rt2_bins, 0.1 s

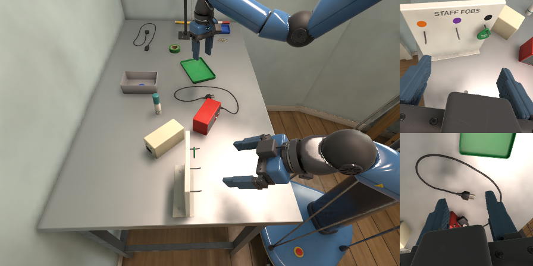R 530 -499 174, 0 1 -100, -85 -53 0, 52. L 523 5 188, 67 -35 -65, -45 -89 2, 94. Base. Camera 657 235 615, -11 -61 -79, -99 14 4

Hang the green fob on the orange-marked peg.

0 129 122 129 129 129 121 113 126 123 127 127 122 125 0 128 128 128
